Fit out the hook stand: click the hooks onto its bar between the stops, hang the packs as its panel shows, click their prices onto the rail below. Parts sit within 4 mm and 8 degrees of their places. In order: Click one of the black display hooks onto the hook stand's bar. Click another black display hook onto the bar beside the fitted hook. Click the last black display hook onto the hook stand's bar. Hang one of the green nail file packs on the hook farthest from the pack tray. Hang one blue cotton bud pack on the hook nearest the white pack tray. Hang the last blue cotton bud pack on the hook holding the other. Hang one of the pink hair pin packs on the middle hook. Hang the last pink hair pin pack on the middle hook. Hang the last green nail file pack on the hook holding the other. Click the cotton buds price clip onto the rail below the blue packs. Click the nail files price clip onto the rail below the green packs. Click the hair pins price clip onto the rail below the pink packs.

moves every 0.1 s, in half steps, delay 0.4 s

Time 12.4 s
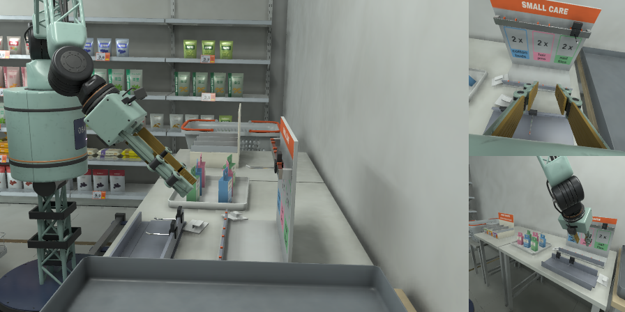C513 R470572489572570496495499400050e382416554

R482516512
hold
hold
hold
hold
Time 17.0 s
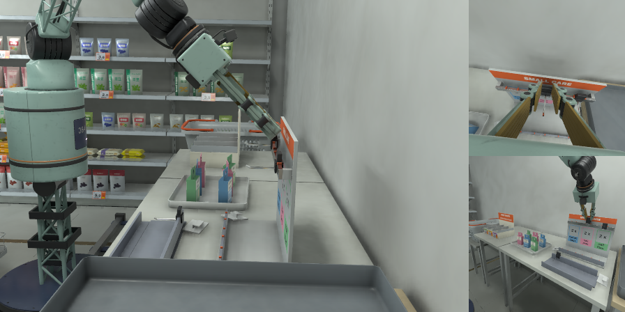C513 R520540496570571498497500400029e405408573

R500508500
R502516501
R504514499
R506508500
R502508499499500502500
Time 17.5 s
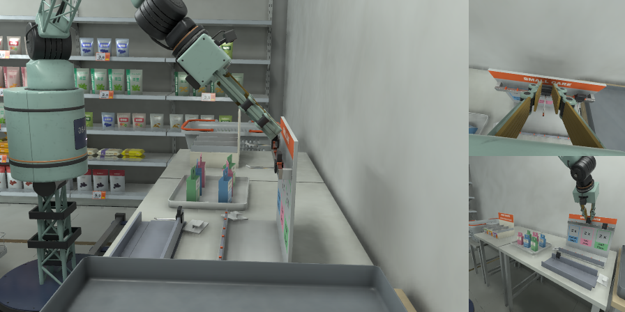C513 R520540496571571498497500400029e405408573

R500514500
R500520500
R498520499
hold
R500504500
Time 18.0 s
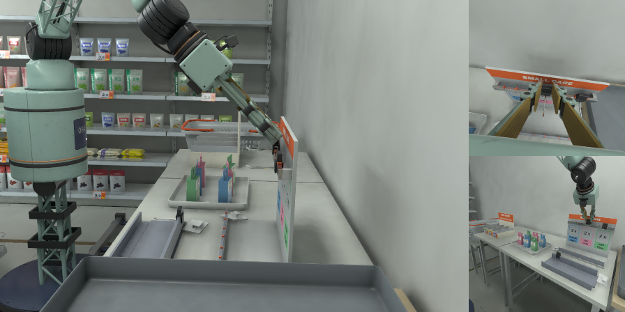C513 R520543496570571498497500400029e406410572

hold
hold
R502514501
R504522501
R504530501
R504534501
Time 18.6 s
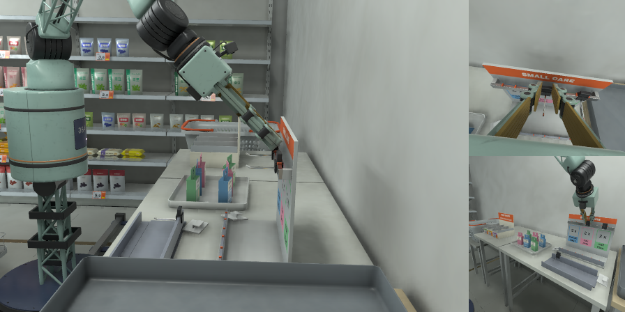C513 R520546496571571498497500400029e406412572

R506534500
hold
hold
R504526501
R504516501
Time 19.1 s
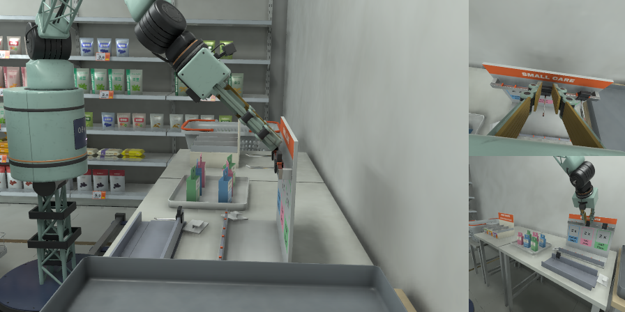C513 R520546496572569498497500400029e406412571

R502510501
R502504501
R502500501
R502496501
hold
hold
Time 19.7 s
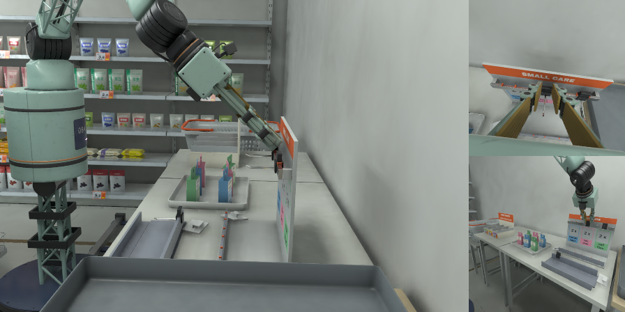C513 R520546496571570498497500400029e406412571

R500496500500500500521
hold
hold
hold
hold
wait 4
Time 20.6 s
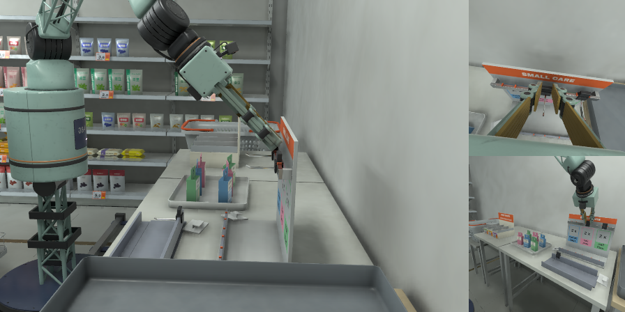C513 R520546496570571498497500400029e406412572

hold
hold
hold
R479494500
R455492504
R429496509
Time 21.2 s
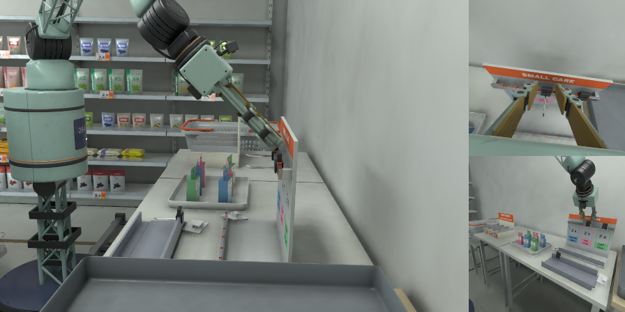C513 R520546496570571498497500400050e406411572

R418512518
R415534528
R417548536502498501500
R422562540
R422566540
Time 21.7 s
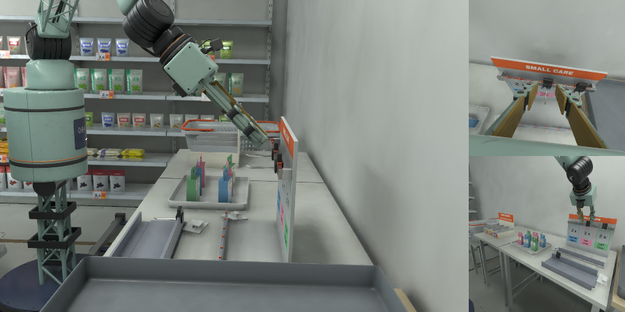C513 R510545497570571497496499400050e402407572

R422562540
R422564538
R422562540
R422564540
R422564540
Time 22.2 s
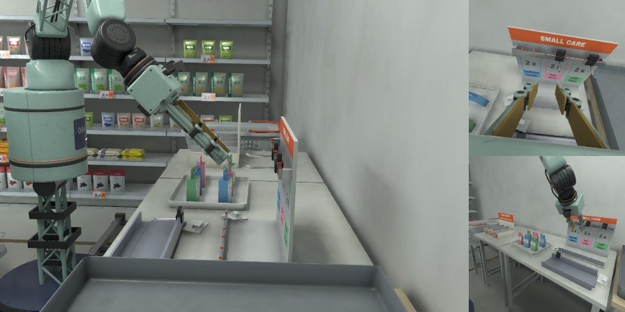C513 R489558506571570497496499400050e393403569

R424562539
R427558537
R434552535
R449544527
R465530519
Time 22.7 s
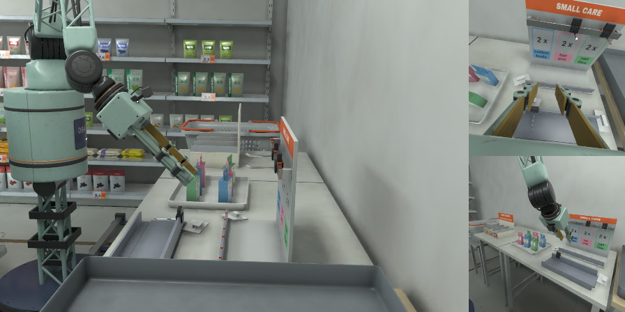C513 R468574515571570497496499400050e387407563

R483514510
hold
hold
hold
hold
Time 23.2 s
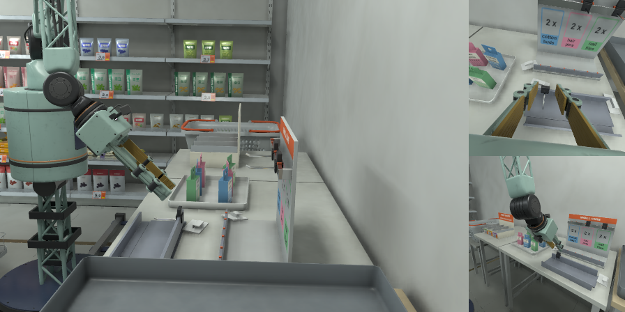C513 R455585522571570497497499400050e381412557

R511516499
R521532500
R527544499
R527540499
R523534498
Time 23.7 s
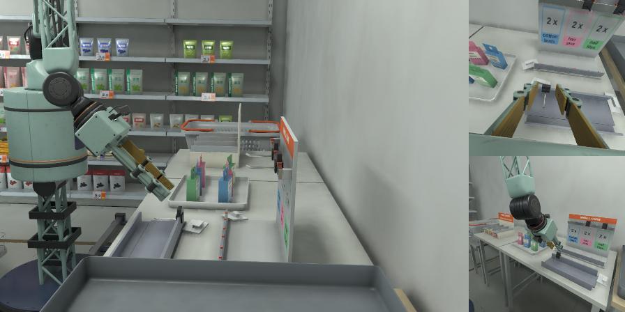C513 R455585522570571498497500400050e380412556

R521530500
R511514499
hold
hold
R500500500501500498469
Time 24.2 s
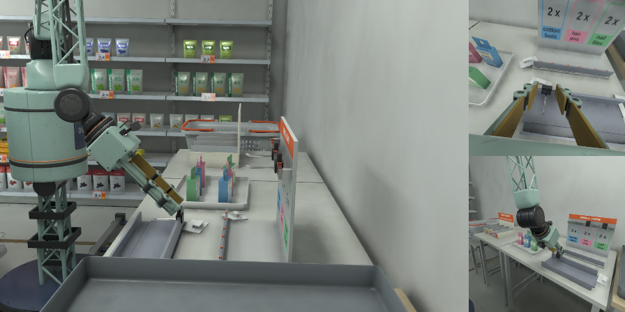C513 R461595522570571499498500400050e386421554

R500502500
hold
hold
hold
hold
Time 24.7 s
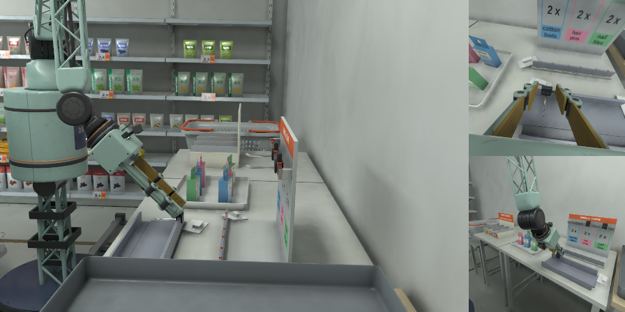C513 R462596522571571498497500400050e388423554

hold
hold
R500480500
R504458501
R518444501499500502500
R540442499
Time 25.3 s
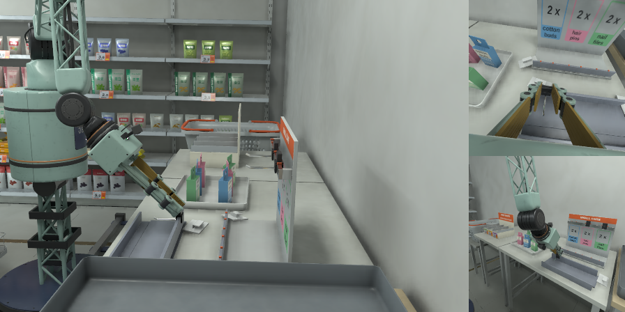C513 R462596522571570498497500400029e387423553

R562434501
R575422501
R580418502
R583420501
R583420501
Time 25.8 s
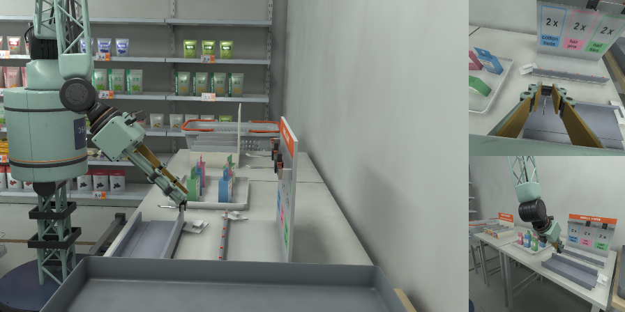C513 R466587522571571498497500400029e388415558

R583420501
R581418500
R581418500
R581420500
R580422502
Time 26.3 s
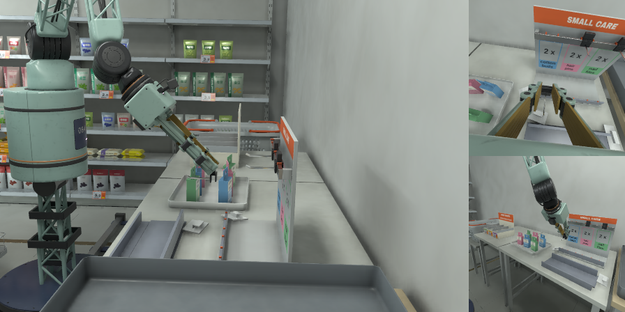C513 R486566523570571498497500400029e396402572

R575436501
R569454499
R557480498
R544498498
R525504499
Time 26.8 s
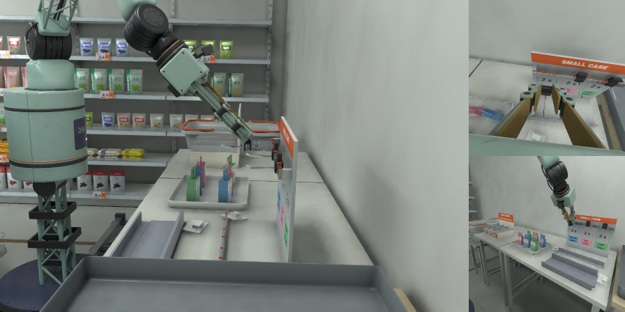C513 R507545523570572499497501400029e402394584

hold
hold
hold
hold
R500500500
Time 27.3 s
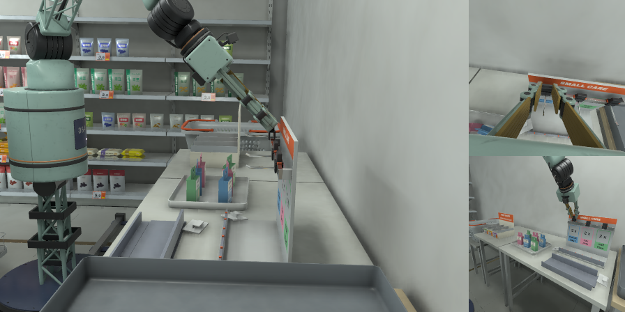C513 R521540523570571498497500400029e408395587

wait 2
R500508500
R501514498
R503512497
R505506497
R502508501
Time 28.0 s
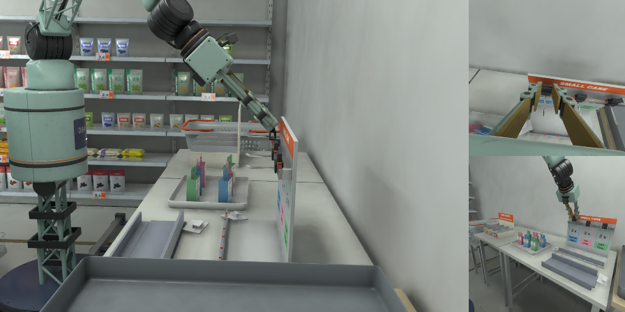C513 R520540523571571498497500400029e407395587

R499516502
R498522501
R498520499
R501512498
R500504500
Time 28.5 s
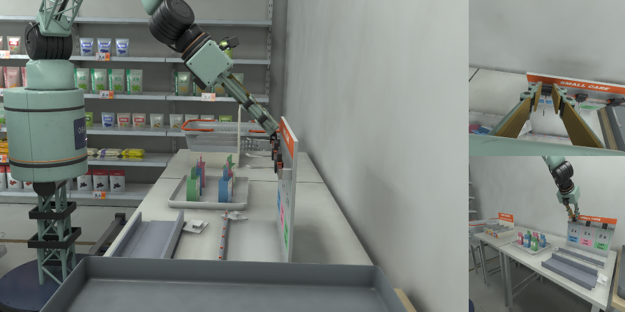C513 R521543523570571498497500400029e408397586

hold
hold
R502512501
R502520501
R504528499
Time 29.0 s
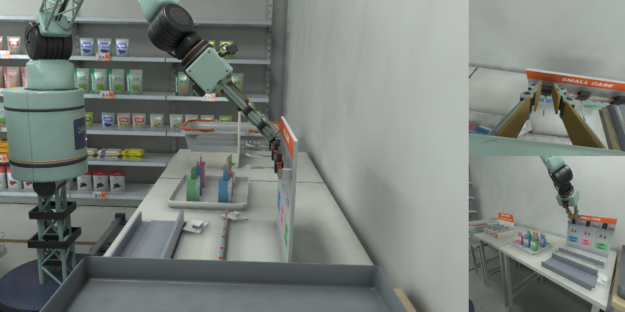C513 R521546523571570498497500400029e409399585

R504534499
hold
R504534499
hold
hold
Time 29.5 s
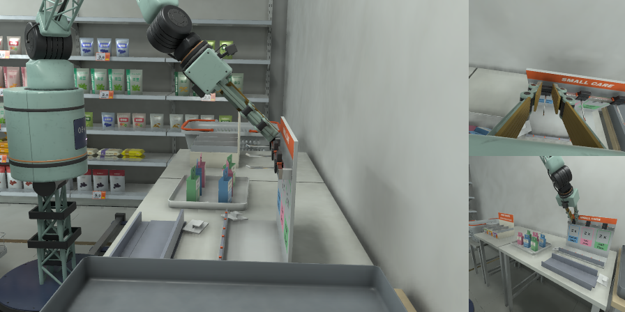C513 R521546523572569498497500400029e409399584

R502518501
R502506501
R500500500
R500496500
hold
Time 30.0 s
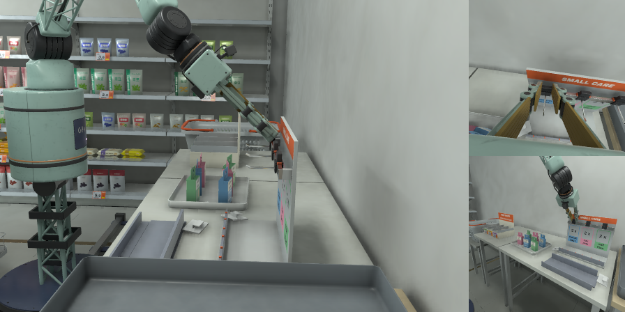C513 R521547523572569498498500400029e409400584

R500496500
hold
hold
R500496500500500500521
hold
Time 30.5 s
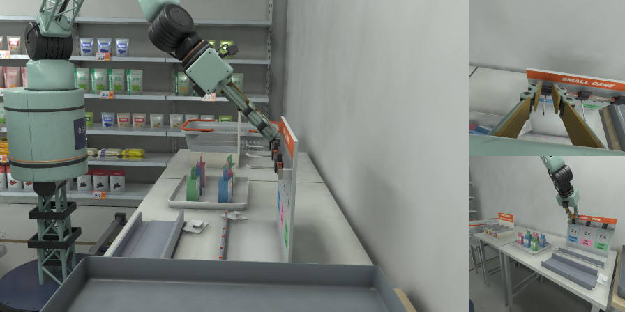C513 R521546523571571498497500400029e409399585

hold
hold
hold
hold
hold
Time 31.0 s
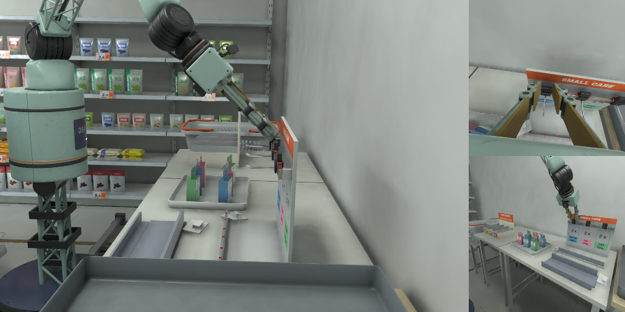C513 R521546523571571498498500400039e409399585

hold
R477494500
R453490503500502500518
R429494517
R419512537
R421532556501502502500
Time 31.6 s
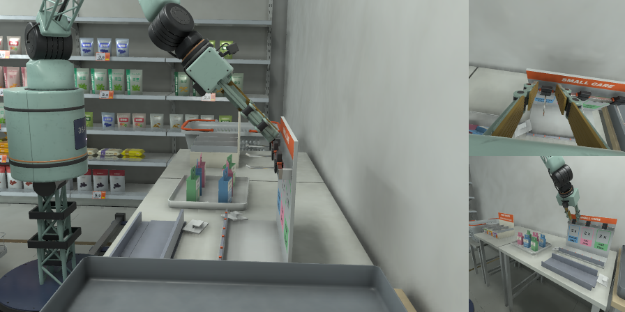C513 R521546523571571498498500400050e409399585

R427544566
R435554575501502502500
R435556573501502502500
R435552575501502502500
R435552575503502503500
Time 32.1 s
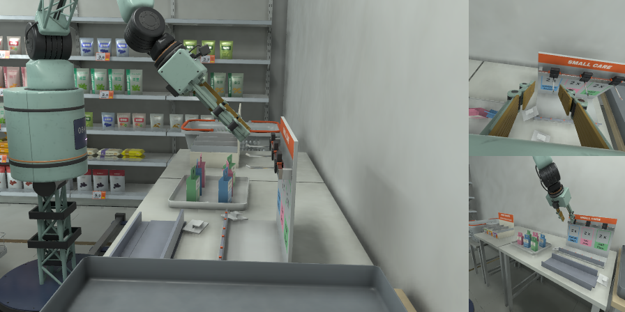C513 R502548531571570496495499400068e402391586

R435554575503502503500
R435552575504502501500
R435554573504502501500
R435554573503502503500
R437554575501502502500
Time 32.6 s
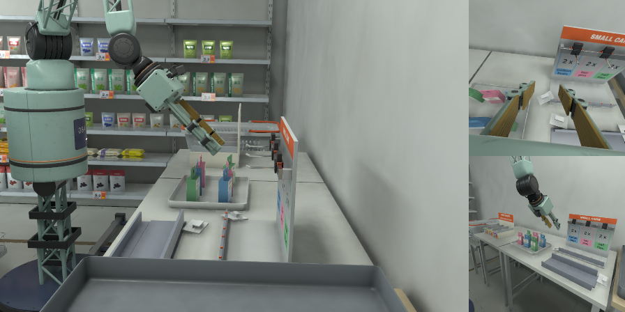C513 R485562549571570493491499400068e401390586

R437552574502502501500
R438550570502502501500
R442546563
R456536552502500501500
R469526535
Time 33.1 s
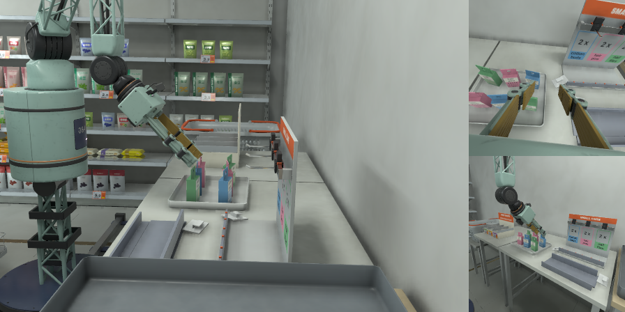C513 R468575568570570490488499401068e403396582

R486514519503500503500
hold
hold
hold
R500500500
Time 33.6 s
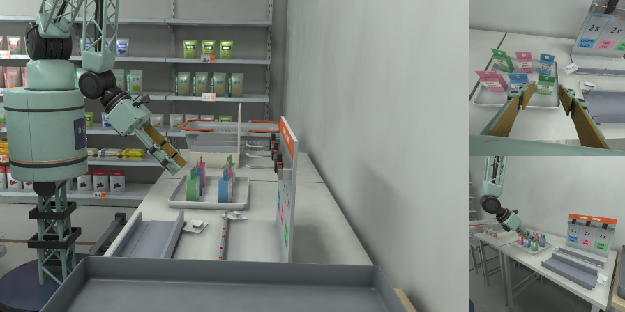C513 R455584581570570489486499401068e407408575

hold
hold
R515516498
R528532496
R537544496
R533540495
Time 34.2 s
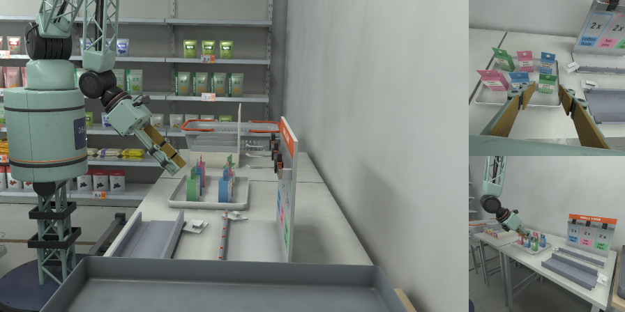C513 R455584581570571490486500401068e407407576

R529534494
R526530497
R515516498
hold
R498500499
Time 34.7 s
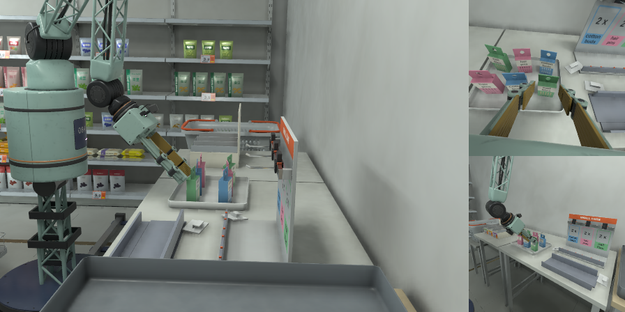C513 R462592581570571491486500401068e414415575

R500500500499500498484
hold
R500500500500500500500
hold
hold
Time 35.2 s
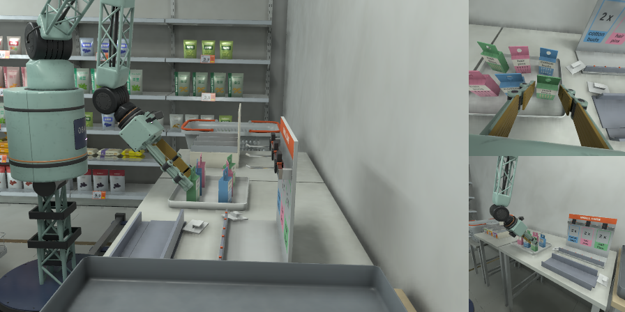C513 R465596580570571490486500401068e417419576

hold
R501478496
R504456487
R510448457
R519458426500498500500
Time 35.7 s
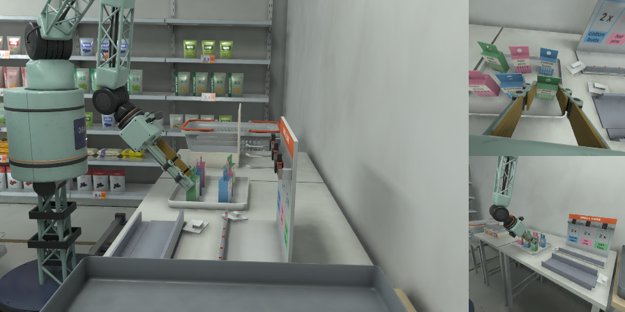C513 R465596580570571490486500401054e417419576

R528468404
R529470398500496500500
R530474394
R528474394500498500500
R528474394498498499500
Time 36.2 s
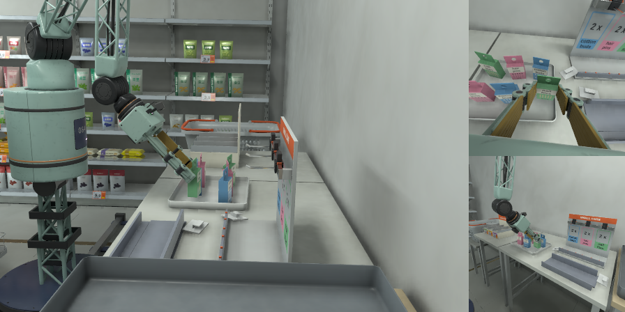C513 R468587572570571490486500401053e411409577

R530474394498498499500
R530474394
R530474396498500499500
R532476397496498499500
R532476395
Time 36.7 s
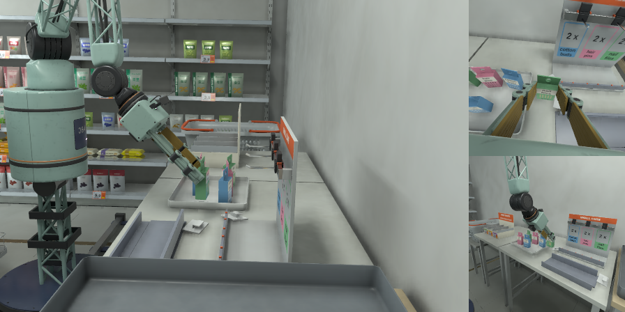C513 R476580545570571494490501400053e401405573

R532474397499500498500
R532474397499500498500
R530474394497500497500
R532474395497500497500
R534474397497500497500
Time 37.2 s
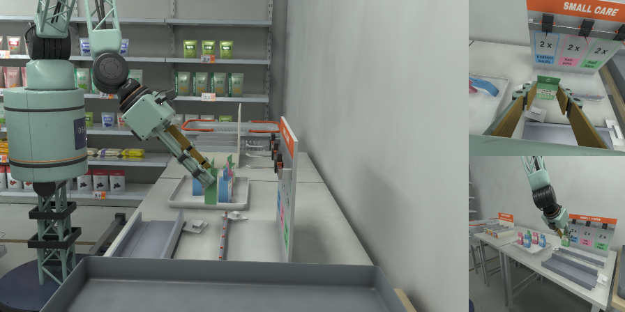C513 R484574518570572496493501400053e396408567

R534476397497500497500
R533478401497500495500
R528478408497500495500
R524484430
R520488452
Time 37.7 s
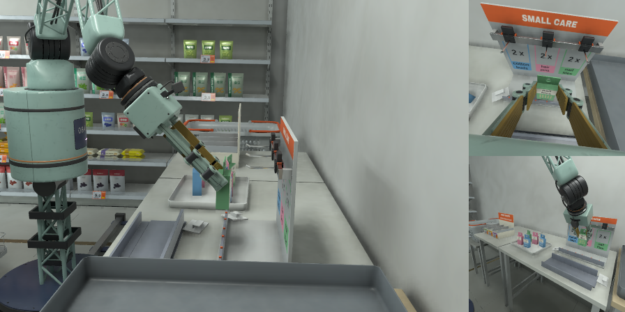C513 R491567490569572498496501400053e394418560

R513494477497502495500
hold
hold
hold
hold
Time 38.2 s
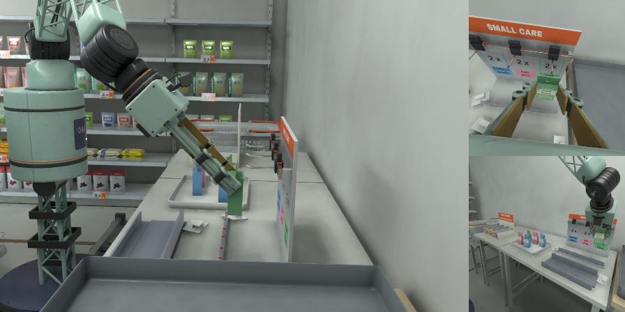C513 R497563469569572499498501400053e394430553

hold
R515500500498500499500
R529502502
R537506502
R535508502
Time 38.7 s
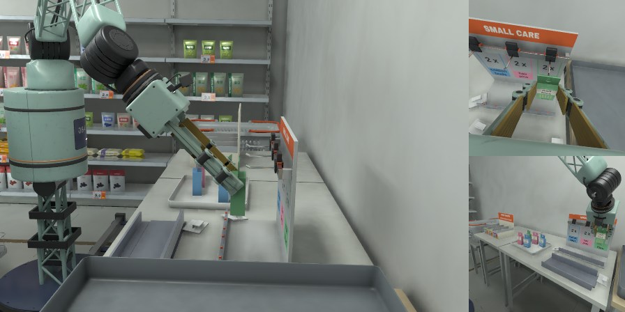C513 R498562469571571498497500400053e394431553

R536506498
R540504497
R538502496
R534502499
R521502500
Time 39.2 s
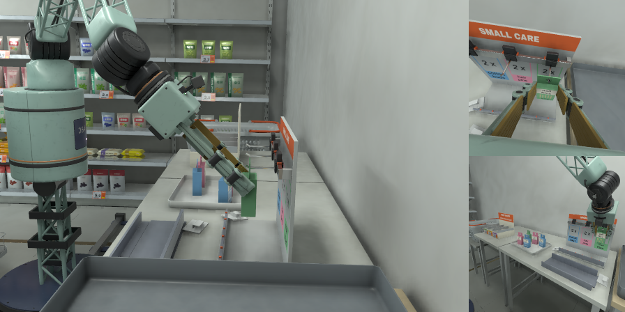C513 R505563469571571498497500400053e398434554

R508502500500502500514
hold
hold
hold
hold
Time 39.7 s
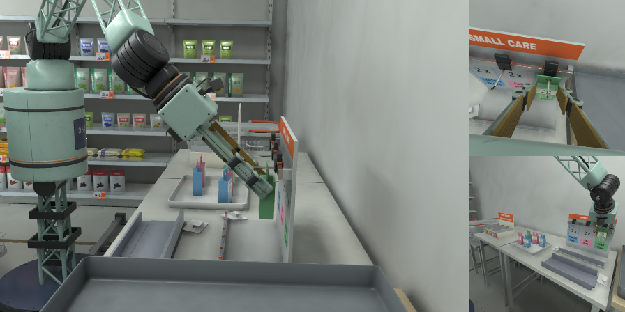C513 R513564469570571498497500400053e403439554

hold
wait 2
R477496500
R451492505
R424490520
R415496542500498500500
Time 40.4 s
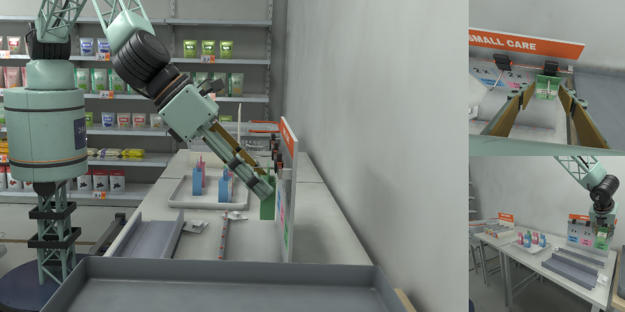C513 R513564469570571498496500400068e403439554

R430504571
R450512596501496502500
R467520613
R469522616503494503500
R467518613
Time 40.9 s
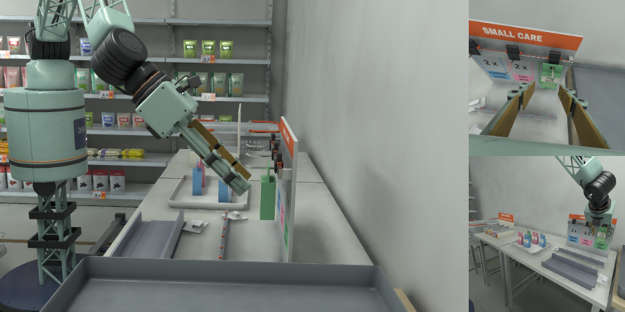C513 R500563472571570497496499400068e396428555

R470520612505494504500
R469520614505494504500
R469520614
R469520614503494503500
R471522615504492501500
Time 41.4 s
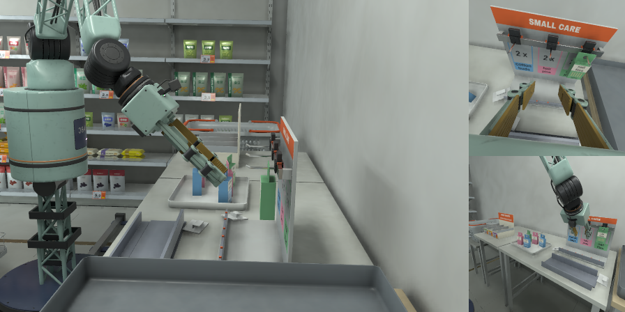C513 R489567498572570496497498400068e393413563

R469520614
R467522613504494501500
R469520614
R472520613504494501500
R470520612
